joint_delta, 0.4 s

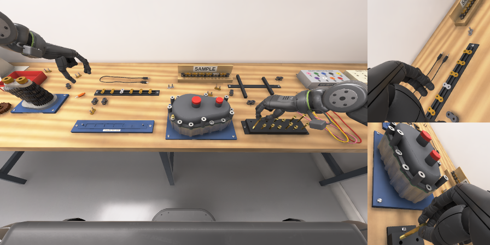R joints 120 88 -123 122 105 -45 -23, 435 -279 970, 8 9 -99, 64 76 12, 1, tips 12 34 104, 20 48 105, 5 47 105, -8 33 51, -18 33 46. L joints 111 73 -97 95 98 -65 0, 543 361 1071, 0 -1 -100, -92 39 0, 46, tips 13 -10 104, 20 -69 105, 5 -68 105, -8 -34 55, -18 -32 50. Torso joints 687. Base. Head 0 53. Camera 127 0 1349, 60 0 -80, 0 -100 0

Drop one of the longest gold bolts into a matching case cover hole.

R534421564556478471663499t501505498i499495498m500498499r500501497l500501497 L500500500499500500500501t500500500i500500500m500500500r500500500l500500500
